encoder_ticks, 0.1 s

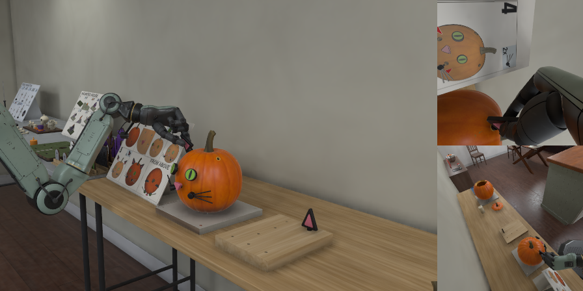R joints -39 22 123 -45 -80 -29, 636 205 977, 61 -58 -55, 78 55 29, 0, tips 20 45 148, 22 67 151, 8 54 76, -13 52 67. Torso joints 473. Base. Camera 661 -1173 1244, 6 98 -20, 100 -6 1
1608,2296,3448,1532,1134,1714,0,20,45,148,22,67,151,8,54,76,-13,52,67,473,0,0,2048

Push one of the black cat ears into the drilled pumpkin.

1614,2292,3445,1537,1142,1718,0,22,57,144,24,53,146,8,54,76,-13,52,67,473,0,0,2048
